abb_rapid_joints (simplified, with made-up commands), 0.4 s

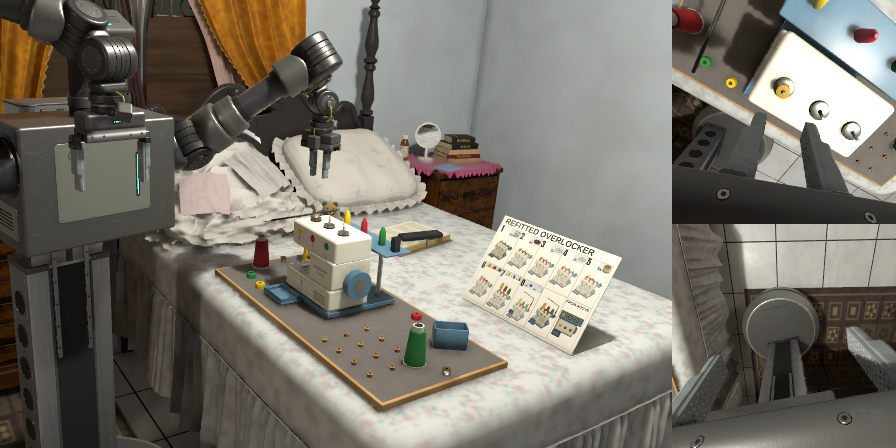R joints 161 14 -123 117 -44 56 -164, 372 -109 1222, 0 0 -100, 0 -100 0, 110. L joints 137 33 70 112 65 31 30, 118 677 1081, 0 0 -100, 99 14 0, 33. Torso joints 705. Base. Camera 1430 -672 1529, -64 70 -30, 72 69 7
T_ROB_R: MoveAbsJ [161.2,14.0,-122.8,117.1,-44.4,55.7,-163.9], v10, fine, tool0;
T_ROB_R: g_MoveTo 110.0;
T_ROB_L: MoveAbsJ [137.2,32.5,70.3,111.5,65.2,31.5,29.9], v10, fine, tool0;
T_ROB_L: g_MoveTo 32.6;
Set_torso [704.7];
Set_base [0.0,0.0,0.0];

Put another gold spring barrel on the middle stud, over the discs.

T_ROB_R: MoveAbsJ [161.3,13.8,-122.7,117.0,-44.4,55.8,-163.7], v10, fine, tool0;
T_ROB_L: MoveAbsJ [137.9,38.8,69.7,110.0,64.1,28.2,26.0], v100, fine, tool0;
Set_base [0.0,-0.1,0.0];
